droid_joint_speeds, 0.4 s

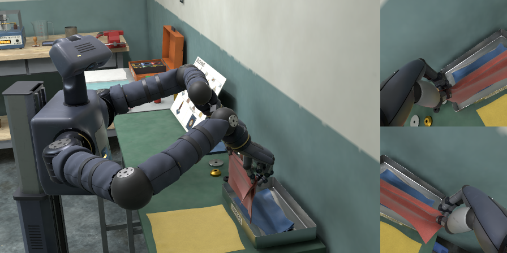R joints 101 50 -84 99 80 -72 36, 593 -196 192, -2 3 -100, 96 27 -1, 0, tips 17 40 124, 24 52 126, 6 52 126, -10 43 56, -22 42 51. L joints 104 16 -86 99 68 -99 96, 537 0 191, 0 -4 -100, -96 -27 1, 0, tips 16 -37 125, 24 -50 126, 6 -50 125, -10 -43 56, -22 -42 51. Torso joints 617. Base. Camera 477 -1406 843, -5 93 -37, 100 5 -2

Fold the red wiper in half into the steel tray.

[-0.08, -0.02, -0.02, -0.03, -0.05, 0.07, -0.02, 1.00, 0.000, 0.000, 0.000, 0.000, 0.000, 0.000, 0.000, 0.000, 0.000, 0.000, 0.000, 0.000, 0.000, 0.000, 0.000, -0.07, 0.00, -0.05, -0.01, -0.08, 0.05, 0.02, 1.00, 0.000, 0.000, 0.000, 0.000, 0.000, 0.000, 0.000, 0.000, 0.000, 0.000, 0.000, 0.000, 0.000, 0.000, 0.000, 0.000, 0.000, 0.000, 0.000]
